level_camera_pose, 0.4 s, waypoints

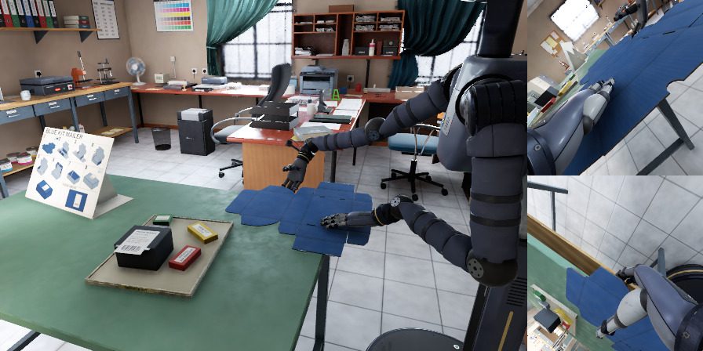R 71 569 1359, -57 9 -82, -12 97 19, 96, tips 15 -12 123, 21 106 124, 4 107 125, -13 107 121, -28 105 102. L 284 641 1021, -22 97 13, 83 25 -51, 30, tips 55 -104 74, 27 -143 97, 9 -153 102, -18 -145 97, -40 -123 85. Base. Camera 1425, -1 37 93, 100 1 0
R518642590443509418488597519096t500500500i500500500m500500500r500500500l500500500 L571660505478597513583525449030t500500500i500500500m500500500r500500500l500500500 B500500500

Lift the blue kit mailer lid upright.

R516635585442504418485598515096l500501500 L571662504482598510584521450014m488517515
